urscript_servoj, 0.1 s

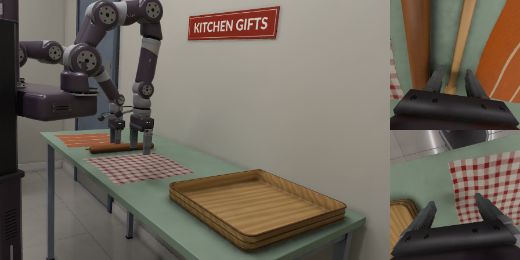R joints 30 23 40 124 -1 -7 -3, 252 -298 131, 0 0 -100, 43 90 0, 94. L joints -10 83 3 53 0 41 -17, 577 98 31, 0 0 -100, 45 89 0, 50. Torso joints 837. Base. Camera -737 -1017 444, 88 44 -18, 46 -89 8
servoj([0.5222, 0.3996, 0.6997, 2.1719, -0.0133, -0.1308, -0.0599]) # right
rq_move(0) # right
servoj([-0.1722, 1.4451, 0.0564, 0.9224, 0.0032, 0.7128, -0.2969]) # left
rq_move(118) # left
set_torso([0.837])
set_base([0.000, 0.000, 0.0000])

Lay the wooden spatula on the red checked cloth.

servoj([-0.1721, 1.4668, 0.0523, 0.9032, 0.0033, 0.7149, -0.2971]) # left
set_base([0.000, 0.000, 0.0001])
